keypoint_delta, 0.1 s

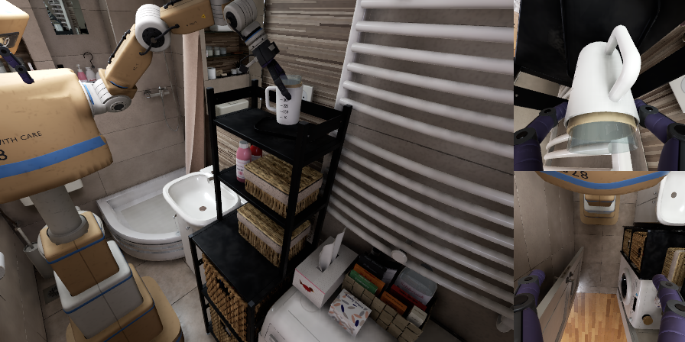R -511 117 454, 0 100 0, 73 0 68, 126, tips 0 -74 146, 0 74 147. L 98 187 723, 60 79 -10, 17 0 99, 71, tips 0 46 146, 0 -41 147. Camera 1710, 2 55 84, 100 -3 0

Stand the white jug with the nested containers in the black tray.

R500500499499500500499500500 L501500503498499486504500515t500484499i500524496
